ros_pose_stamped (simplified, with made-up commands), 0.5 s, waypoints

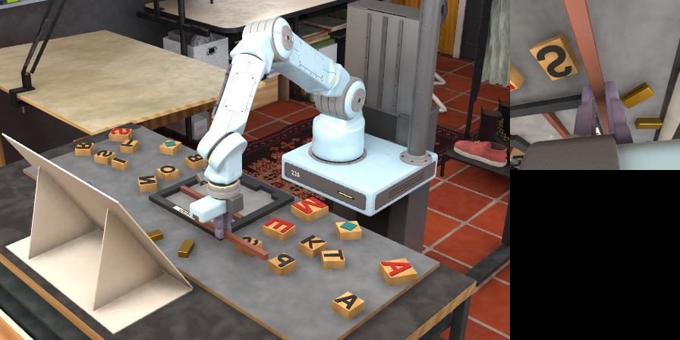R 658 178 71, 0 0 -100, 100 -1 0, 11. Base. Camera 1501 1131 855, -62 -64 -45, -71 70 -1
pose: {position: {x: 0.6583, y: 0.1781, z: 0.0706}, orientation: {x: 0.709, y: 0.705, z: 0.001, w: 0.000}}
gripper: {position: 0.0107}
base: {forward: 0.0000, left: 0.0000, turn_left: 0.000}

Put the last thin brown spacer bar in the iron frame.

pose: {position: {x: 0.5339, y: 0.0407, z: 0.0715}, orientation: {x: 0.709, y: 0.705, z: 0.001, w: -0.001}}
gripper: {position: 0.0000}
base: {forward: 0.0000, left: 0.0001, turn_left: 0.000}
